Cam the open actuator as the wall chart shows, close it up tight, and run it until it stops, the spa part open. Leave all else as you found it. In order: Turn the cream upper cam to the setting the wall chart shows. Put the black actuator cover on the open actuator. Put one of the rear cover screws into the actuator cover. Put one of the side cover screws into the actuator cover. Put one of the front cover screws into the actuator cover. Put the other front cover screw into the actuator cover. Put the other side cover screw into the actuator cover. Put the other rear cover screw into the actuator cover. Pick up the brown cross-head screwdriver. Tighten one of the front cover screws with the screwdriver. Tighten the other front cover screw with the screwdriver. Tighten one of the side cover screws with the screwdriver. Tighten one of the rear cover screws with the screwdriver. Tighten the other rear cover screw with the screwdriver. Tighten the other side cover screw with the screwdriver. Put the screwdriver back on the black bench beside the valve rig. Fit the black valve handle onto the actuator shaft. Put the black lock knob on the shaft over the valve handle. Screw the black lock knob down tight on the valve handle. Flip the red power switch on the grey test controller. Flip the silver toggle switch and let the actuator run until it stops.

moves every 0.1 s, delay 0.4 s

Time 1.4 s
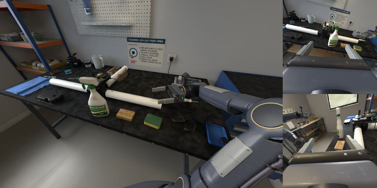C537 R516575349401507490491513599110e576543282 L392558287528518594596490474110e444545194

hold
R500498500 L500498499
R500495500e500495500 L500495499e500495500
R500490499e500489500 L500490499e500489500
R500484499e500484500 L500485500e500484500
R500480499e500481500 L500481500e500481500
R500476500e500478499 L500476500e500479500
R500472500e499477498 L500472499e500478500
R500475499e499478499 L500475499e500478500
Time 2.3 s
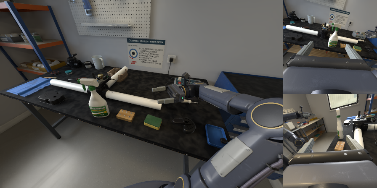C537 R516575349401507490491513599110e576543282 L392558287528518594596490474110e444545194

R500477499e500478499 L500477499e500478500
R500478499e500479500 L500478499e500478500
R500477500e500478500 L500477499e500478500
R500479500e500478501 L500478499e500478500
R500479500e500479501 L500479500e500478500
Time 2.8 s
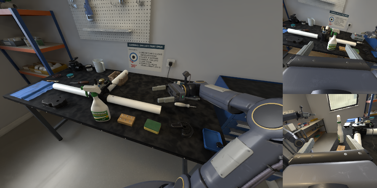C537 R516574349401507490491513599110e576543281 L392556287528519594596489474110e444545194

R500478499e500479500 L500478500e500479500
R500478499e500479499 L500479500e500479500
R500480499e500479500 L500480499e500479500
R500478499e500478500 L500478499e500478500
R500478499e500479500 L500478499e500479500
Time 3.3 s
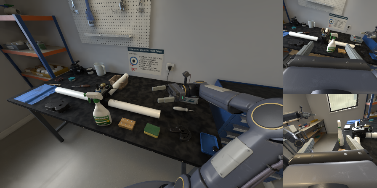C537 R516574349401507490491513599110e576544282 L392556287528519594596490474110e444546194

R500479499e500480500 L500479499e500480500
R500479500e500479500 L500479499e500479500
R500479500e500479500 L500479499e500479500
R500479500e500479500 L500479500e500479500
R500479499e500479500 L500479500e500479500
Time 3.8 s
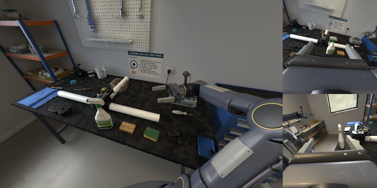C537 R516573349401507490491513599110e576543281 L392556287528519594596490474110e444545194

R500479499e500479500 L500479500e500479500
R500480499e500479500 L500480499e500479500
R500478499e500479500 L500478499e500479500
R500480499e501480500 L500480499e500479500
R500483499e501480502 L500483499e500479499
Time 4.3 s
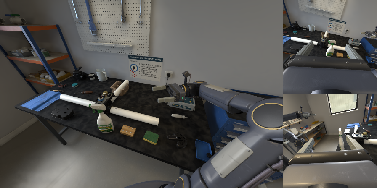C537 R516574349401507490491513599110e576543281 L392556287528519594596490474110e444545194

R500489500e501484502 L500489499e500483499
R500494500e500491501 L500494499e500491500
hold
hold
R500498499
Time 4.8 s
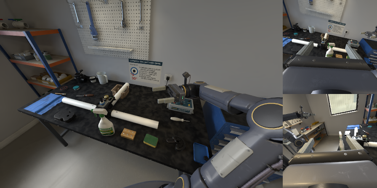C537 R516575349401507490491513599110e576544282 L392557287528518594596490474110e444546194

hold
hold
B500501500
B501504499
B503509497
L499500500 B504514495
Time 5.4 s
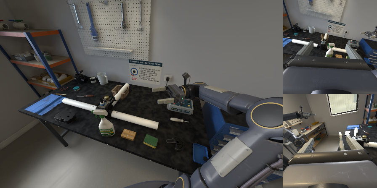C537 R516575349401507490491513599110e576543282 L392558287528519594596490474110e444545194

B506518494
B507522493
B508526491
B509531489
B511535488
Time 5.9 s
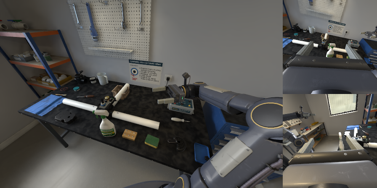C537 R516575349401507490491513599110e576543282 L392558287528519594596490474110e444545194

B513540487
B514543486
B514546485
B516550483
B517553482
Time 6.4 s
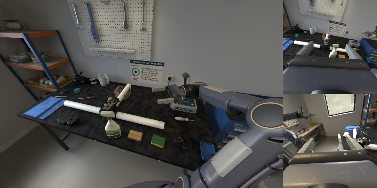C537 R516575349401507490491513599110e578543282 L392558287528518594596490474110e446545194

B518556482
B519560480
B520563479
B520564479
B521566478
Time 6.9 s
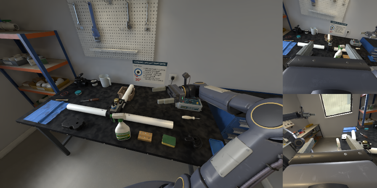C537 R515575349401507490491513599110e576543282 L392558287528519594596490474110e444545194

B522569477
B522569477
B523572476
B524573475
B524574475
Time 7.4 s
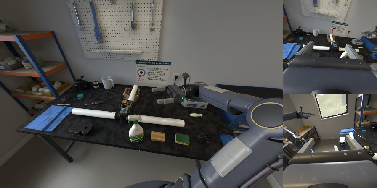C537 R516575349401507490491513599110e579543283 L392558287528518594596490474110e448545194

B524573476
B524574475
B525575475
B524573476
B524575475
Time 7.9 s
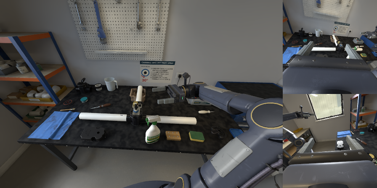C537 R516575349401507490491513599110e580543282 L392558287528519594596490474110e449545194

B523572476
B524573476
B522569477
B522569477
B521567478
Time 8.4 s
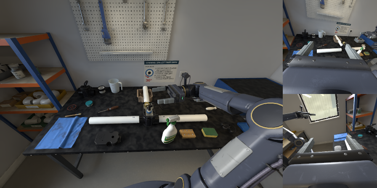C537 R515575349401507490491513599110e575543282 L392558287528518594596490474110e444545194

B521566478
B521564478
B519559480
B518557481
B517554482
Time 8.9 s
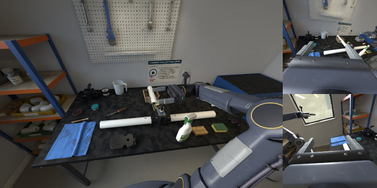C537 R516575349401507490491513599110e579543283 L392558287528519594596490474110e448545194

B516551483
B515548484
B514543486
B513539487
B511536488
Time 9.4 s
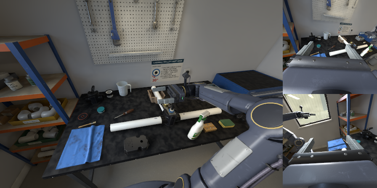C537 R516575349401507490491513599110e579543282 L392558287528518594596490474110e447545194

B510532489
B509528491
B507523492
B506519494
B504515495
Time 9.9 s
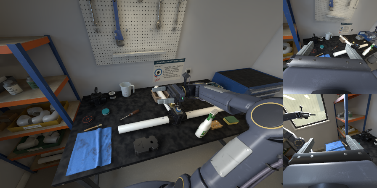C537 R516575349401507490491513599110e578543282 L392558287528519594596490474110e446545194

B503510497
B501505498
hold
hold
hold
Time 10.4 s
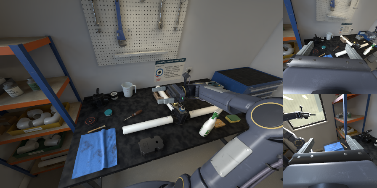C537 R516575349401507490491513599110e577543282 L392558287528519594596489474110e445545194

hold
hold
R507507512498506496460
R516516527496512492500
R525524540494518489500
R530529547493522487500
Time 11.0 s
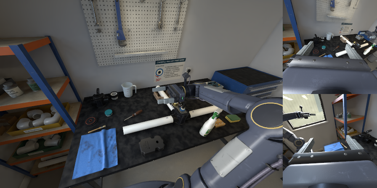C537 R516575349401507490491513599110e576543282 L392558287528519594596490474110e444545194

R533532551492524485500
R535532550491525484500
R540534546491527483500
R544535540491527483500
R547534529491527483500
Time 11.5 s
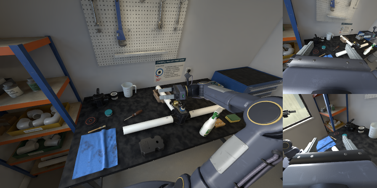C537 R528588369405527519525523594072e577544285 L392558287528519594596490474110e444545194

R550535521491527482500
R554535511491528482500
R555534502491527483500
R559534496491528482500
R557532494491526482500
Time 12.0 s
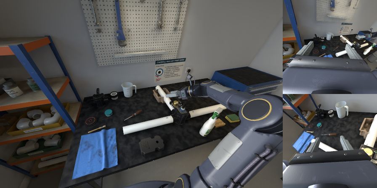C537 R552606388436558550571522566070e576544286 L392558287528519594596490474110e444545194

R547526493493522486500
R534519494495516490500
R518510496497509494500
hold
R500500499
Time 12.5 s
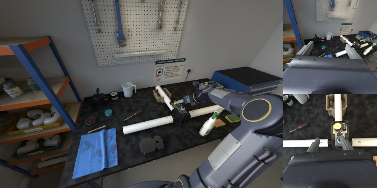C537 R578622387478578559596506528070e574542284 L392558287528519594596490474110e444545194

hold
hold
hold
hold
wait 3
R500499499
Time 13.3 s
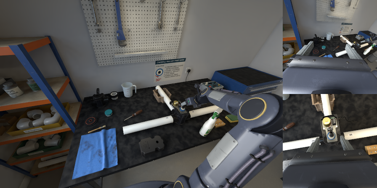C537 R585626386490581558599500517070e572542285 L392558287528519594596490474110e444545194

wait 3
R500513504500500500480
R501526510
R501535514
R501534514
R500526512
R499517509
R498511507
R498507504
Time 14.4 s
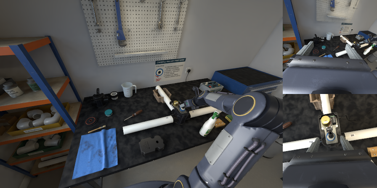C537 R585635389490581558598500517069e574545291 L392558287528519594596490474110e444545194

R499503502
hold
hold
R500499499
hold
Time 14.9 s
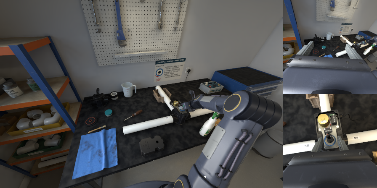C537 R585645394490581558598500517050e576550299 L392558287528519594596490474110e444545194

R500499499500500500460
R500499499500500500460
R500499499500500500460
R500499499500500500460
R500499500500500500490
R500499500500500500490
R500499500500500500490
hold
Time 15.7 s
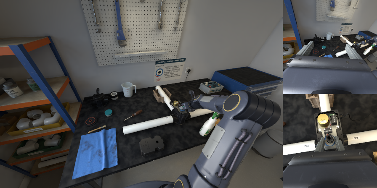C537 R585645394490581558598500517033e576550299 L392558287528519594596490474110e444545194

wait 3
R500499499501494500500
R500499499501488500500
R500499499500485500500e516508499
R499499499500486500500
R499499499500486500500
R499499499500485500500
R499499499500485500500
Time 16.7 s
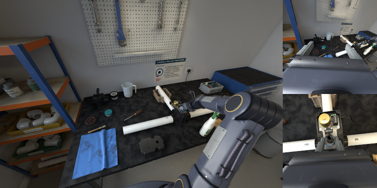C537 R585645394485581557597500525033e578552299 L392558287528519594596490474110e444545194

R499499499500486500500
R499499499500485500500
R499499499500486500500
R500499499500492500500
R500499499500497500500
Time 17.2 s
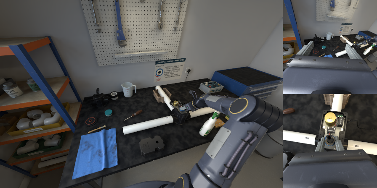C537 R584645394471581551587500549033e584556300 L392558287528519594596490474110e444545194

hold
hold
R500499499500500500519
hold
hold
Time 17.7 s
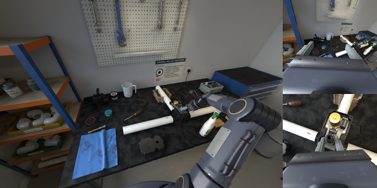C537 R584645394462581545576500564033e587559302 L392558287528519594596490474110e444545194

hold
hold
hold
R499500499
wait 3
R505486493500500500540
R511470487500500500540
R515454481501500500540
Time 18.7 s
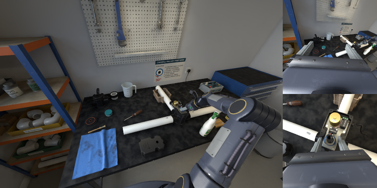C537 R584645394462581545576500564052e587559302 L392558287528519594596490474110e444545194

R514447479500500500540
R502446479500499500538
R485452479500495501500
R465468471500482502500
R452484463501469503500
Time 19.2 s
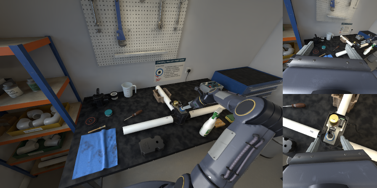C537 R589632388462581545577500564079e585554296 L392558287528519594596490474110e444545194

R447495458501466503500
R446498457501468503500
R445499455500469503500
R445500455500468503500
R447503455500467504500
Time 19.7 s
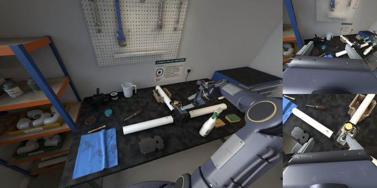C537 R575614374449579533554501584110e580546285 L392558287528519594596490474110e444545194

R449509457501467504500
R455524461501471503500e504504506
R464538468500478502500
R477551479500488502500
R487559489500495501500
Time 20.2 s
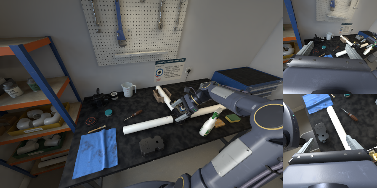C537 R547615351435576500501501600110e576542279 L392558287528519594596490474110e444545194

R496562496
R499561499
R500551499
R501537499
R501520499
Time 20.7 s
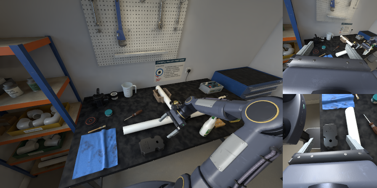C537 R533639340435574482474500596110e579546287 L392558287528519594596490474110e444545194

hold
hold
hold
hold
R496511499
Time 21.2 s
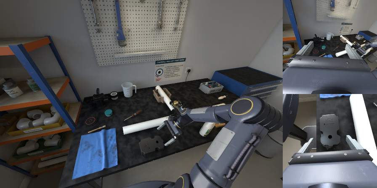C537 R533659339435574483474500597110e585557300 L392558287528519594596490474110e444545194

R493524498500501500500
R489533496
R488535496e507524521
R487530495e506522519
R488522496500501499500e503516514
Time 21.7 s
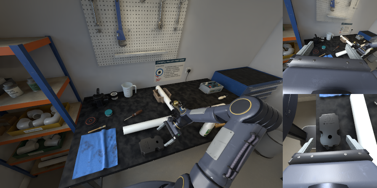C537 R532662339435574483474500597110e585557301 L392558287528518594596490474110e444545194

R490515497e500511510
R493510498e499508507
R496505498
hold
hold
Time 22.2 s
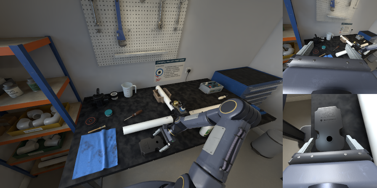C537 R525677337435574483475500597110e588568311 L392558287528519594596490474110e444545194

hold
R501499500500500500460
R500499499500500500460
R500499499500500500460
R500499499500500500460
R500500500500500500490
R500500500500500500490
